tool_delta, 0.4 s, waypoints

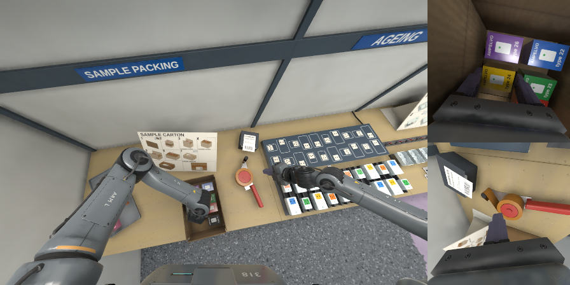R 277 749 154, -41 86 30, 34 45 -82, 0. L -101 869 8, -14 96 24, 97 9 21, 71. Base. Head 0 67. Camera 1732, 0 92 39, 100 0 0

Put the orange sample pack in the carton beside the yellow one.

R500500500 L548501373493483497500 B500500500
